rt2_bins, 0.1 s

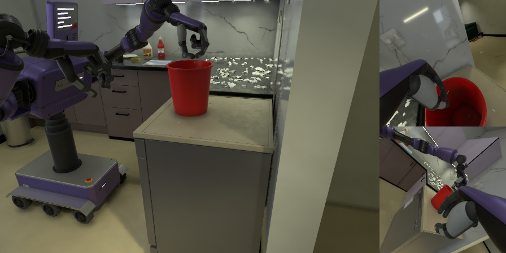R 758 -472 1076, 30 26 -92, 33 88 35, 36, tips 26 51 217, 41 113 219, 11 113 219, -17 70 115, -37 68 104. L 1052 -72 1126, 17 -18 -97, -99 0 -17, 0, tips 29 -70 196, 32 -95 197, 12 -76 118, -18 -72 105, -38 -71 95. Camera 1383 -1312 1347, -26 87 -42, 96 27 -2

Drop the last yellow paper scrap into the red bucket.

0 128 128 128 128 128 128 200 128 128 128 128 128 128 128 128 128 128 128 128 128 128 128 128 128 128 128 128 128 238 128 129 128 128 128 128 128 127 130 128 128 131 128 128 130
